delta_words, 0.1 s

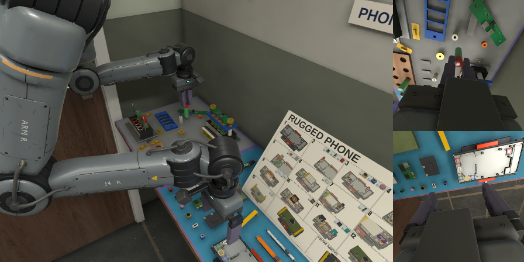R 47 571 389, 0 100 0, 51 0 -86, 94. L -53 581 969, 1 100 0, 86 -1 51, 17. Base. Camera 1497, -1 60 80, 100 2 0

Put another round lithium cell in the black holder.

R right 0 L left 49 up 17 near 3 tipaway 0 close 4
